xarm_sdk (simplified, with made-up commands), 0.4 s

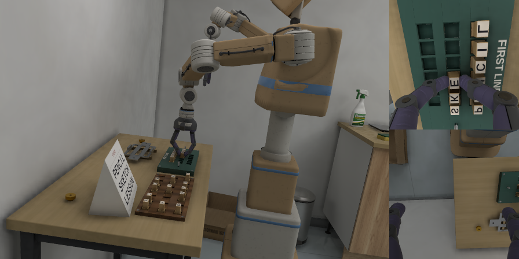R 354 -206 307, 0 0 -100, 0 100 0, 126, tips 0 -74 146, 0 74 147. L 381 114 41, 0 0 -100, 100 8 0, 9, tips 0 14 146, 0 -12 146. Base. Camera 170 1370 443, 13 -96 -23, -98 -16 11
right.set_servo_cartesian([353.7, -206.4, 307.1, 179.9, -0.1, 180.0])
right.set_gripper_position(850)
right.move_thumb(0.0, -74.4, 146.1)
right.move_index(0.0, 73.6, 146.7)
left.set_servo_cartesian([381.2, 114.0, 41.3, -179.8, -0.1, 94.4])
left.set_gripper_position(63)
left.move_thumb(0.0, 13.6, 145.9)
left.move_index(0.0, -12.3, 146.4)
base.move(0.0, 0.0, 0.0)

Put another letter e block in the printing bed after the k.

right.set_servo_cartesian([353.7, -206.2, 307.1, 179.9, -0.1, 180.0])
left.set_servo_cartesian([381.9, 114.5, 40.0, -179.8, 0.0, 94.4])
left.set_gripper_position(50)
left.move_thumb(0.0, 14.6, 145.9)
left.move_index(0.0, -11.4, 146.4)
